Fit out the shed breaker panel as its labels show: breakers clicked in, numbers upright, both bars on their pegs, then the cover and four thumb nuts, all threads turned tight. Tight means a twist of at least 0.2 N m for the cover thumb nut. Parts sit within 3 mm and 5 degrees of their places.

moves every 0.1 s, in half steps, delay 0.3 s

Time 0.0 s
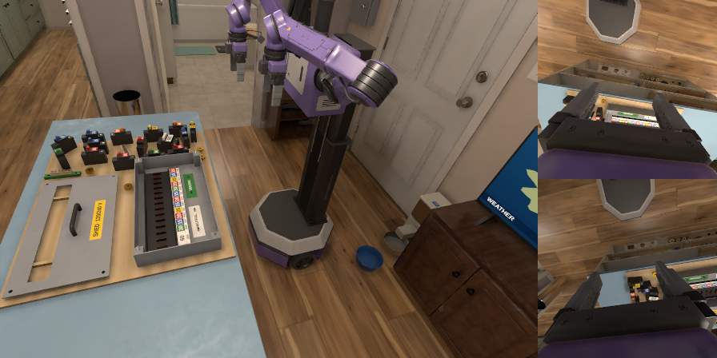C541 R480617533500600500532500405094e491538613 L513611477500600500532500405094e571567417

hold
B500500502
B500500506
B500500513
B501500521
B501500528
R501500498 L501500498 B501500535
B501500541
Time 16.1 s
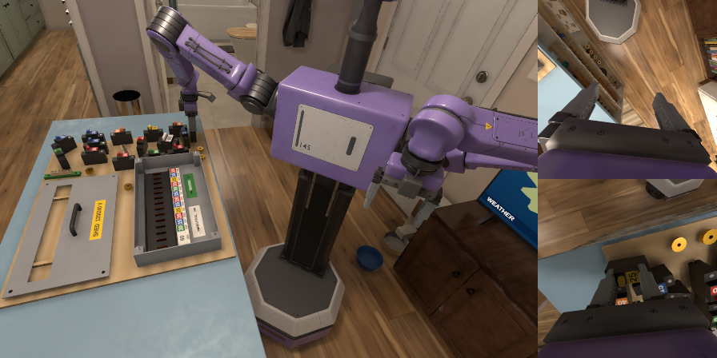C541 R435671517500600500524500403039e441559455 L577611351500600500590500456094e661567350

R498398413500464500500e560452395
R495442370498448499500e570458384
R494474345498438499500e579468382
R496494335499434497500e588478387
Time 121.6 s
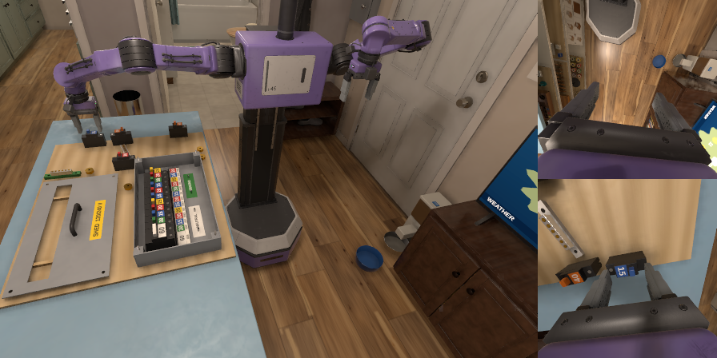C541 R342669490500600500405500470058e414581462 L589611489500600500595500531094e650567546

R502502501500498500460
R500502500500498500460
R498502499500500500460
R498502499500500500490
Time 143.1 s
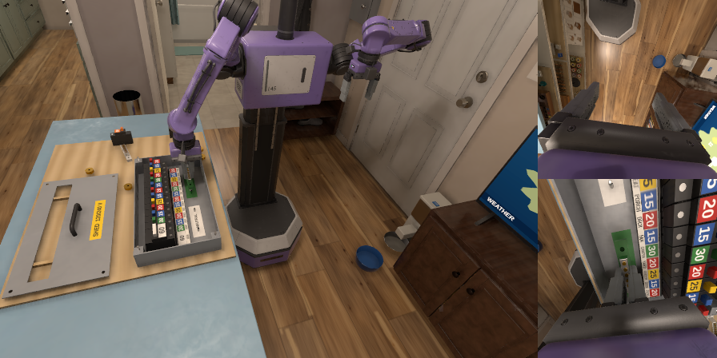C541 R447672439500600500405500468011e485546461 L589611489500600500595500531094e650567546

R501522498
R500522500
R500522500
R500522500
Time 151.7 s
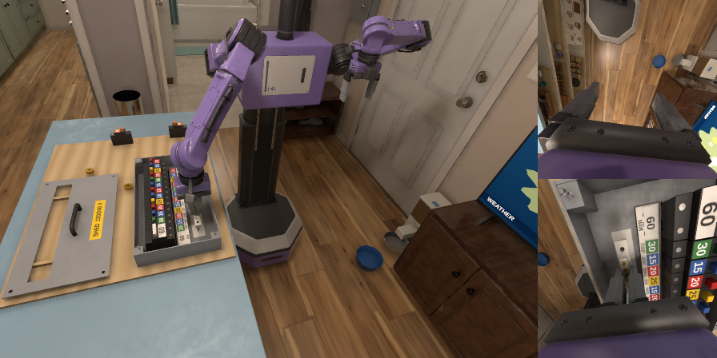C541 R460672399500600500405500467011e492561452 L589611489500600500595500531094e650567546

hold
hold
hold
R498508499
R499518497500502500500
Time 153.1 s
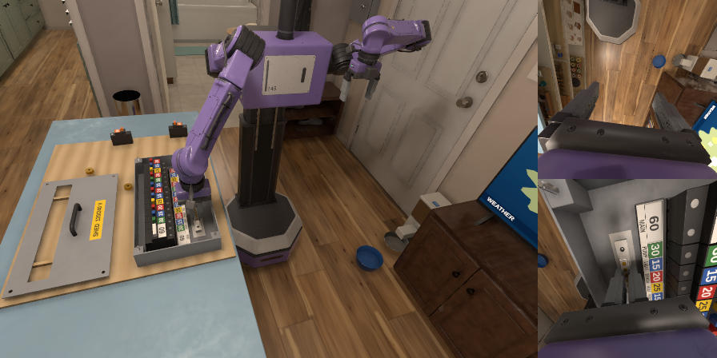C541 R460678398499600500405499468011e491565450 L589611490500600500595500531094e650567546

hold
hold
hold
R500510500
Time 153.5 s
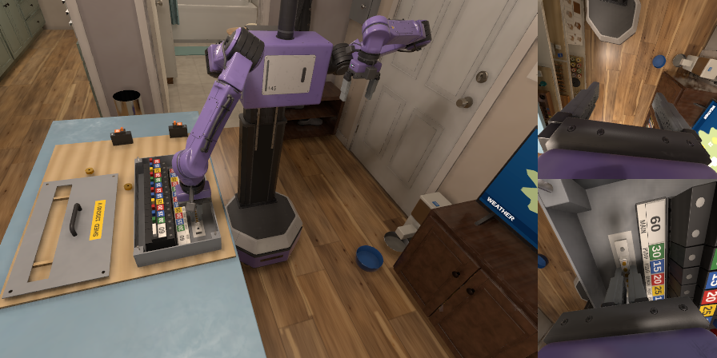C541 R460680398499600500405499468011e491566449 L589611490500600500595500531094e650567546

R500504500500500500515
R500500500
hold
R500490500
R501486503
R500464500
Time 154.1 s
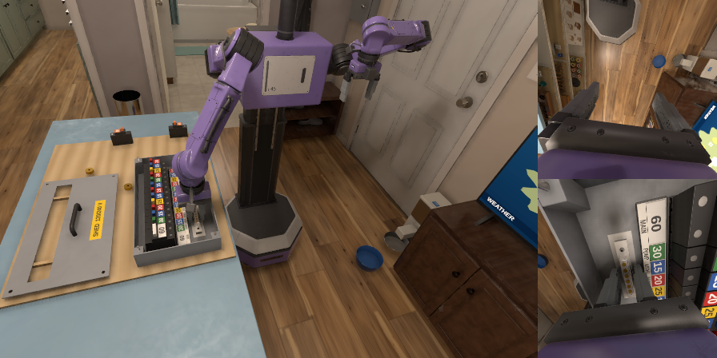C541 R460681398500600500405500468026e491566449 L589611489500600500595500531094e650567546

R498438499
R494398498e511448537
R481376500e506442542
R443392495
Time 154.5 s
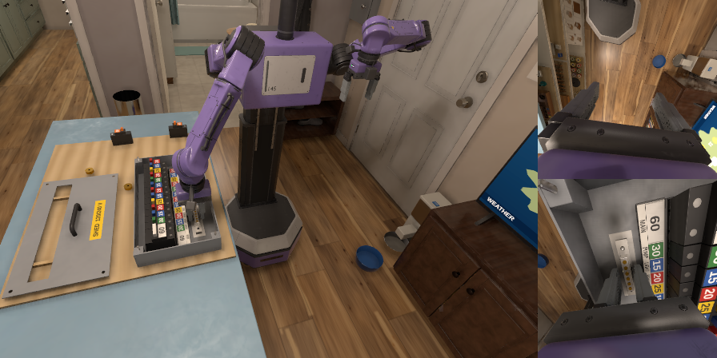C541 R460678399500600500405499468026e491564450 L589611489500600500595500531094e650567546

R396428490502500501519
R358470484
R342492482
R340502483501502498500
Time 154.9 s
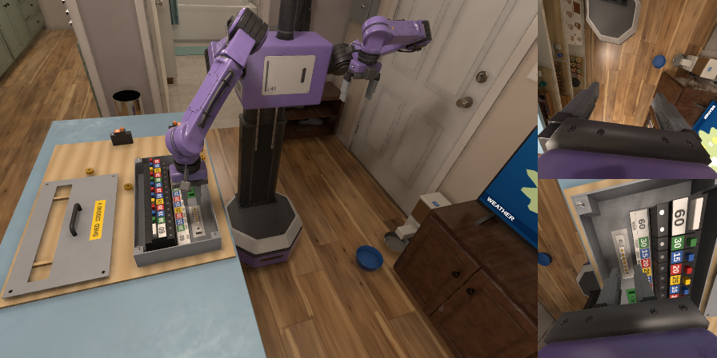C541 R457659398499600499405499468026e492555457 L589611489500600500595500531094e650567546

R342500483e398532466
R343498486
R344498484
R342502483
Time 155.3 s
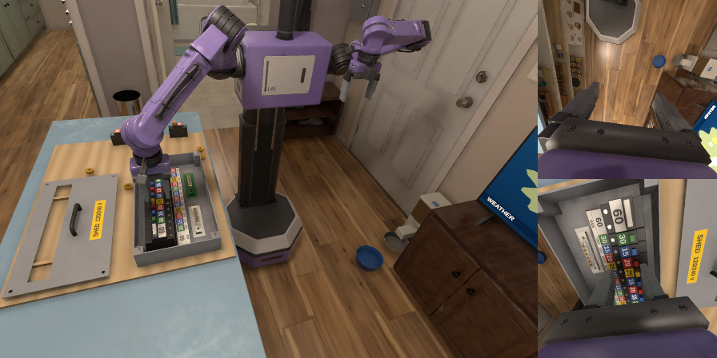C541 R432655395500600501405500468045e475555451 L589611489500600500595500531094e650567546

R340504481
R342506482
R352510483
R385522487
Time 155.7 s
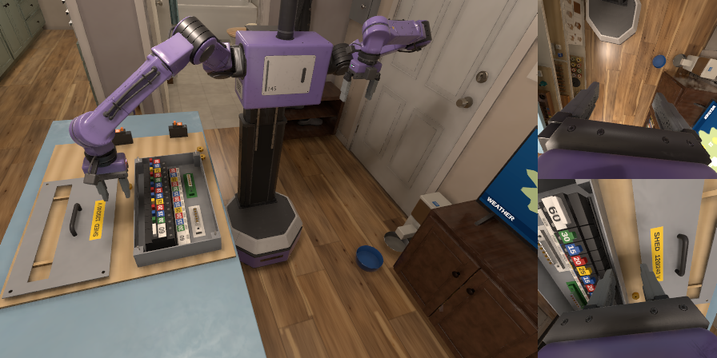C541 R404655392501600501405501469045e456563446 L589611489500600500595500531094e650567546

R421534492
R462528494
hold
R499502496
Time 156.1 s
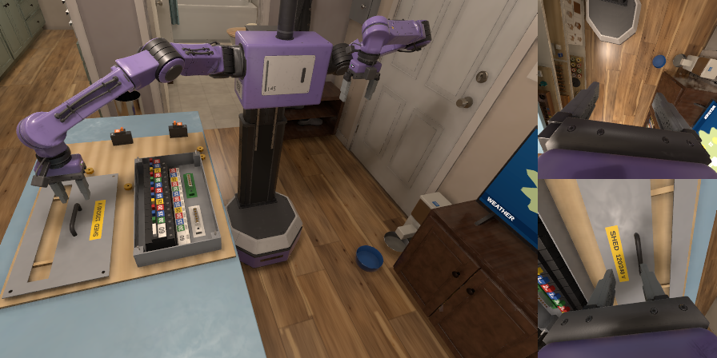C541 R379657390501600501405501469045e434579447 L589611489500600500595500531094e650567546

hold
R500500500
hold
hold
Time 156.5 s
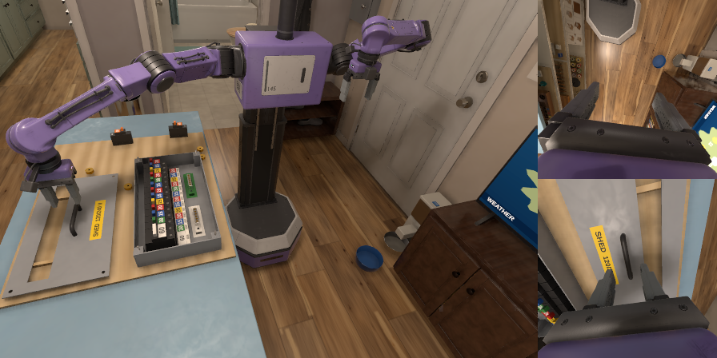C541 R374660389500600500405500469045e429585448 L589611489500600500595500531094e650567546

hold
hold
hold
R500522500
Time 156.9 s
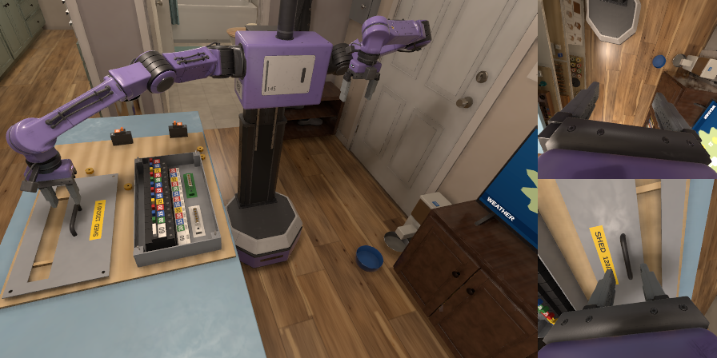C541 R373661389500600500405500469045e429585448 L589611489500600500595500531094e650567546

R501548498
R500572500
R499578497
R498568499
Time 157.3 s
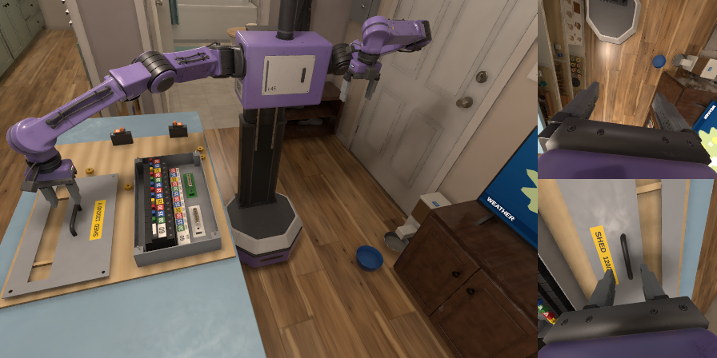C541 R374661389500600500405500469045e429586448 L589611489500600500595500531094e650567546

R498552499
R500528500
hold
hold
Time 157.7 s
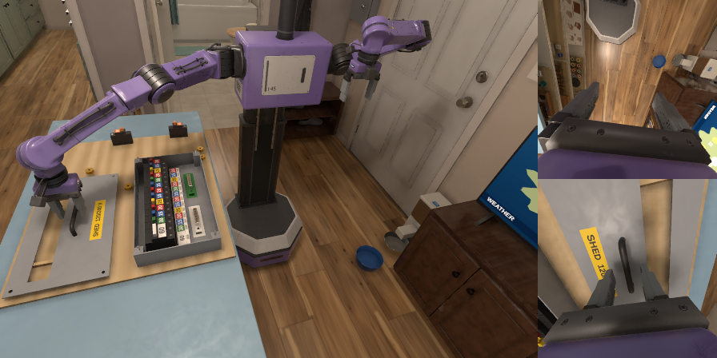C541 R374674389500600501405500469045e428595448 L589611489500600500595500531094e650567546

R500500500499500502460
R500500500500500500460
R500500500500500500460
R500500500500500500487
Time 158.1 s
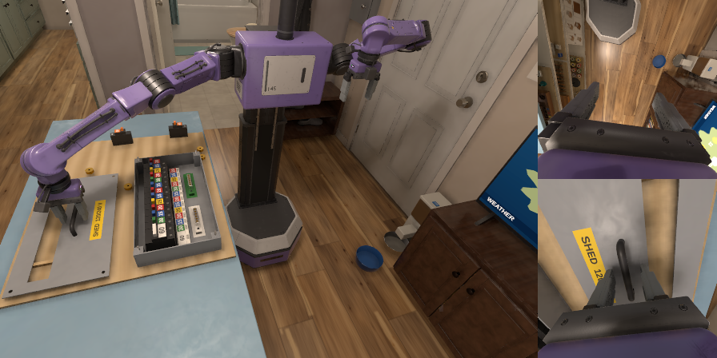C541 R374677389500600500405500469045e427599449 L589611489500600500595500531094e650567546

R500494500
R500470500
R500434500
R502386501e518418495
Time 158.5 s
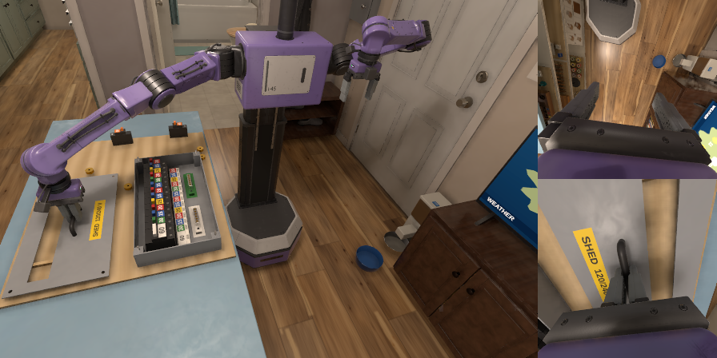C541 R374678389500600500405500469012e427599449 L589611489500600500595500531094e650567546

R509356505e526400498
R541370515
R575404528
R611446541
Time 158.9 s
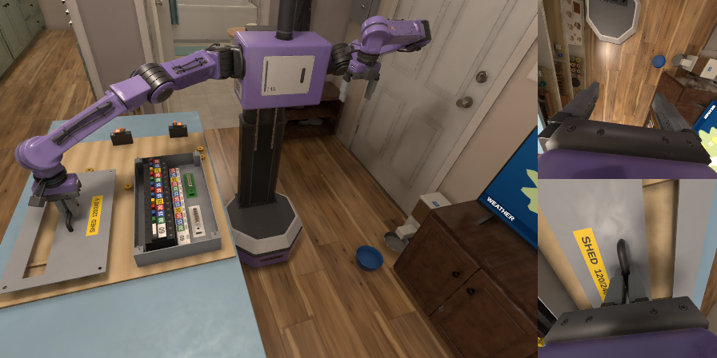C541 R373669388500600501405500469012e429591448 L588611489500600500595500531094e650567546

R635470551
R650484558
R657490562e628420526
R657492562e625432535
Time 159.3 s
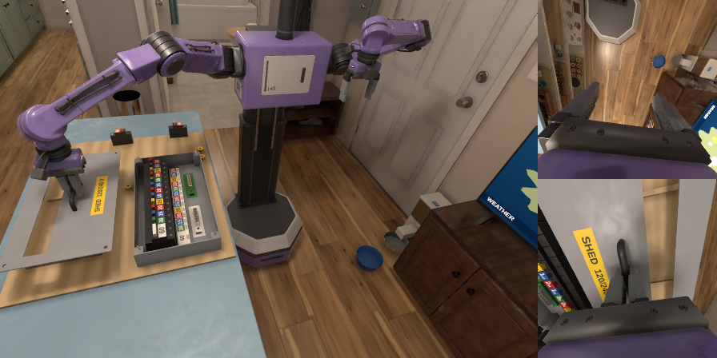C541 R383652392500600499405500469012e441569447 L589611489500600500595500531094e650567546

R657494562e621444542
R655498560e615452549
R653500559501498498500e608460555
R630512552
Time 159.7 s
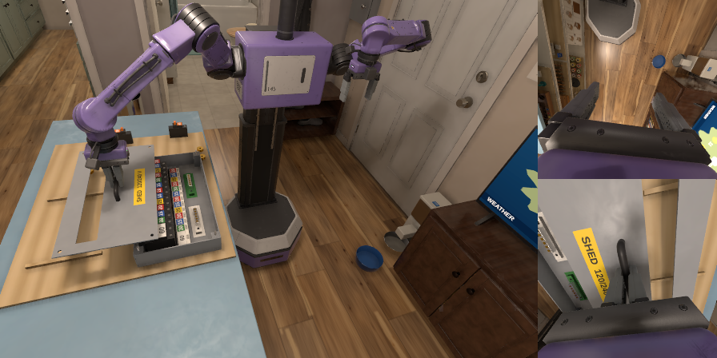C541 R410651402500600499405499469012e463553452 L589611489500600500595500531094e650567546

R597526539
R557528524502498501500
R526520510
hold
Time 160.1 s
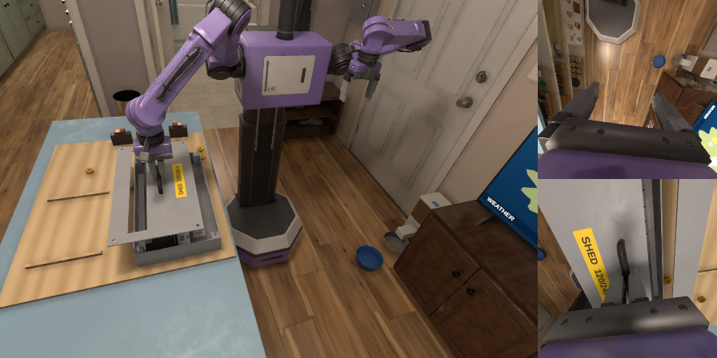C541 R436651412500600499405500469012e482546461 L589611489500600500595500531094e650567546

hold
hold
hold
hold
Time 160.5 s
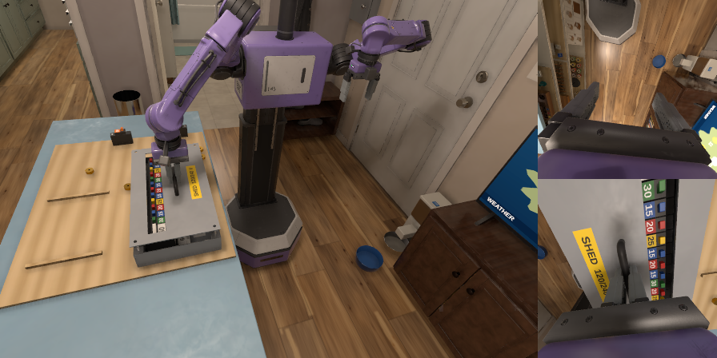C541 R443656415500600500405500468012e486546462 L589611489500600500595500531094e650567546

hold
hold
R501502503
R501510503
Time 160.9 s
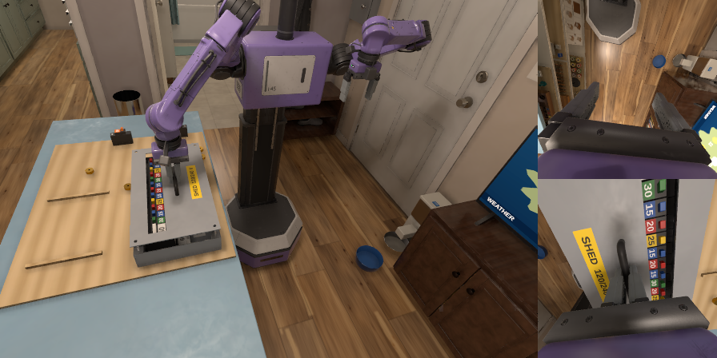C541 R443656415500600500405500468012e486546462 L589611489500600500595500531094e650567546

R503518503
R501518503
R501512503
hold
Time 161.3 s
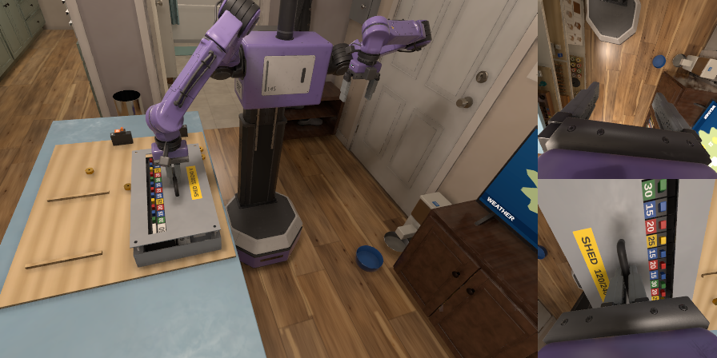C541 R443657415500600500405500468012e486547461 L589611489500600500595500531094e650567546

hold
hold
hold
R500494500
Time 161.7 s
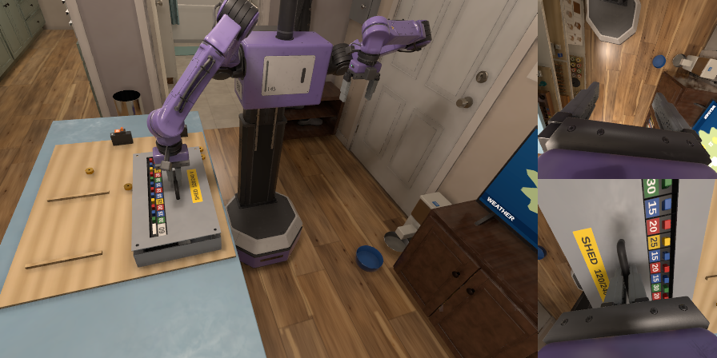C541 R443660415500600500405500468012e486548460 L589611489500600500595500531094e650567546

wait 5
R501494503
hold
hold
R501496503497500501500
R501500503
R501504503
R501506503
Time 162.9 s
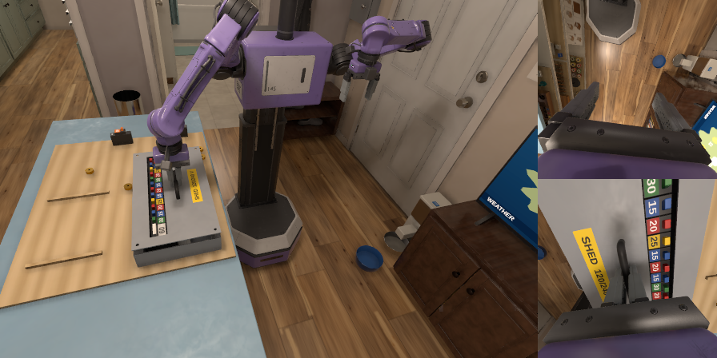C541 R443660415500600500405500468012e486548460 L589611489500600500595500531094e650567546

R500508500
R500508500
R500508500
R501508503
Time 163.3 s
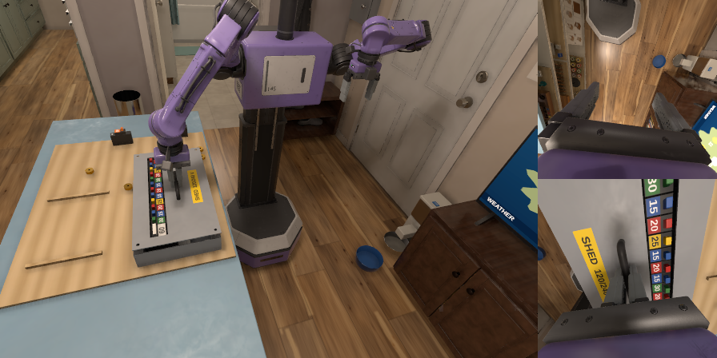C541 R443661415499600499405499468012e486548460 L589611489500600500595500531094e650567546

R501508503
R501510503
R500508500
R500506500
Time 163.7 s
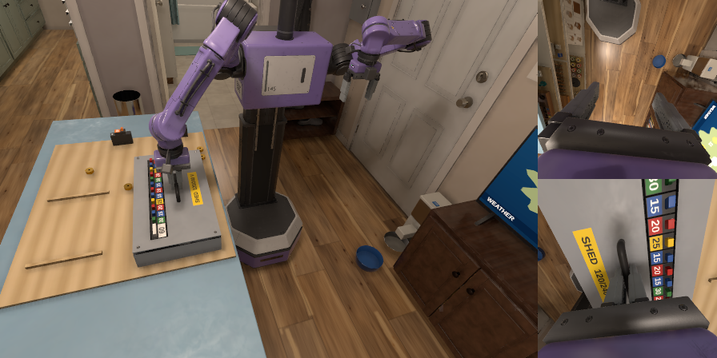C541 R443663415499600499405499468012e485549458 L589611489500600500595500531094e650567546

hold
hold
hold
R500500500
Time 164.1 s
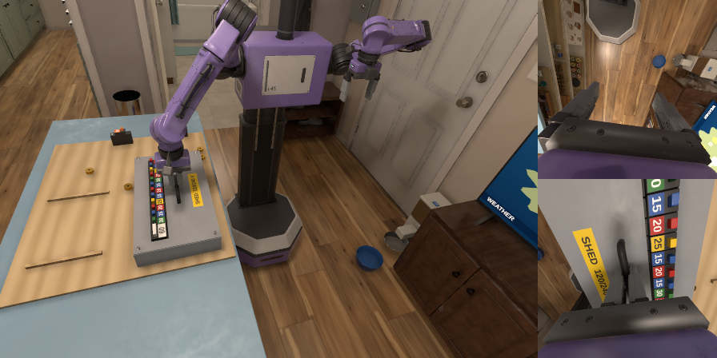C541 R443665415499600499405499468012e485550457 L589611489500600500595500531094e650567546

R500500500500500500529
hold
R502498501
R502494501
R499488502
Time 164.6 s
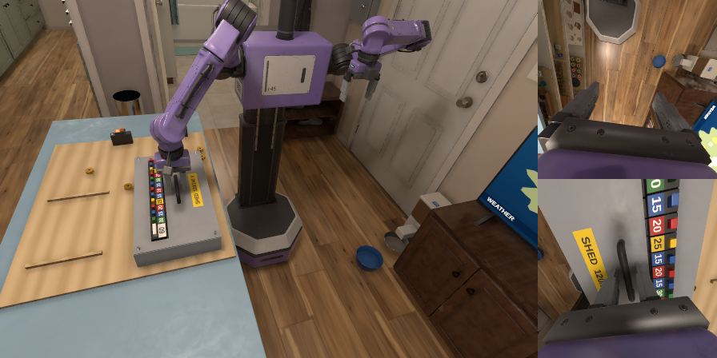C541 R443665415499600499405499468041e485550458 L589611489500600500595500531094e650567546

R497464501500498500500
R491440503500490500500
R458430514500458500500
R418440528500422500500
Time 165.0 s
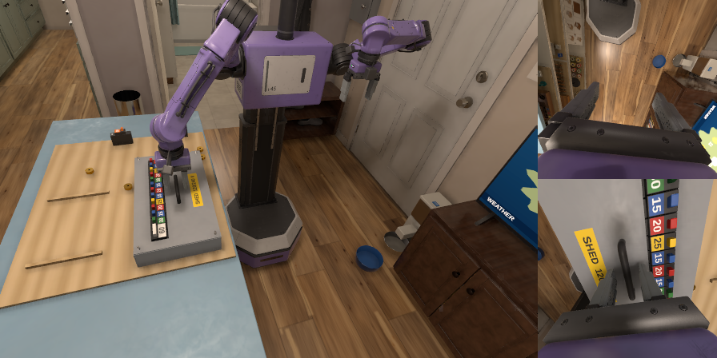C541 R443664415499600499405499468041e485550458 L589611489500600500595500531094e650567546

R385464539502394501500e407466515
R371486543502382501500e390474509
R367498542502376501500
R369502542502374501500
